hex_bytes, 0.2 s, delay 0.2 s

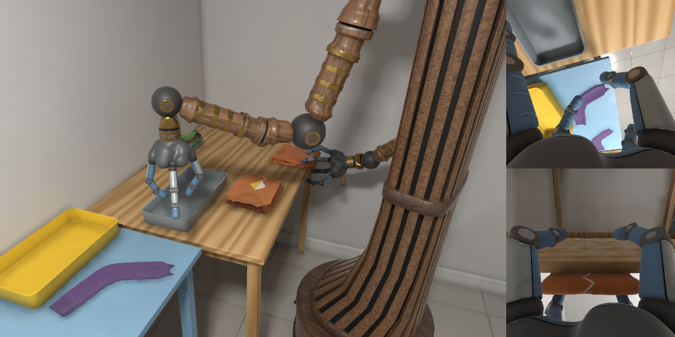R 284 808 1551, -90 30 32, -44 -67 -59, 121, tips 0 -70 179, 70 0 179, 0 70 179, -70 0 179. L -223 587 948, 1 100 0, 98 0 19, 54, tips 0 37 179, 146 0 157, 0 -37 178, -142 0 161. Base. Camera 1580, 1 47 88, 100 -2 0

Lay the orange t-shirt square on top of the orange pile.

7CD8327E780080080068B80080080080D80080080080D800800800800800800800800800800B85800800800800800800800800800800800800800800800
